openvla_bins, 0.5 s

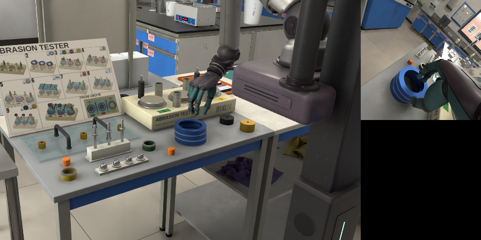R 67 -32 1358, -22 96 20, -62 2 -79, 42, tips 15 18 124, 24 75 125, 6 75 125, -10 40 66, -21 39 60. Base. Camera 584, 6 -92 -39

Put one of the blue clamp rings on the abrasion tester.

127 153 139 128 128 128 65 128 135 128 128 120 128 128 121 128 128 128 128 128 128 128 128 128 128
